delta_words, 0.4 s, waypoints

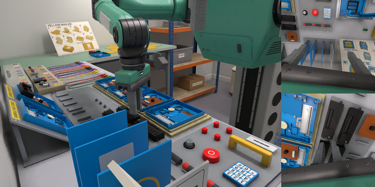R -26 255 530, 0 100 1, -49 1 -87, 18. L 107 14 245, 0 100 0, 47 0 -88, 110. Camera 307, -2 37 93, 100 5 0

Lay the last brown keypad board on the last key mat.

R left 46 down 5 near 106 tipnear 1 ccw 25 L right 0
